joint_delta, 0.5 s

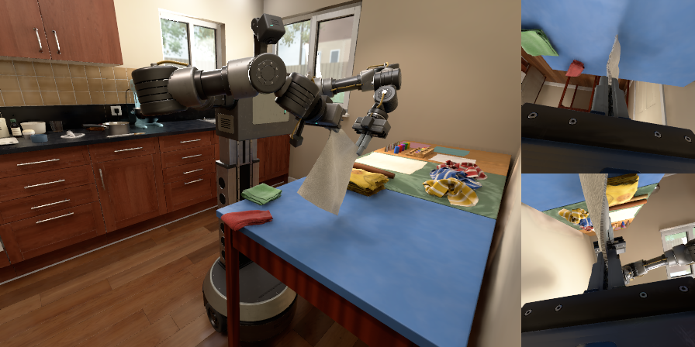R joints 90 50 -81 103 -40 40 71, 523 -130 1168, -9 90 -42, -100 -10 0, 3. L joints 104 31 -102 106 -48 21 78, 507 63 1068, -6 -57 -82, 99 -10 -1, 3. Torso joints 765. Base. Camera 905 -738 1266, -71 62 -33, 66 75 2

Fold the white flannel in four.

R380535538504626511493497 L604418474483393527595498 B500500500
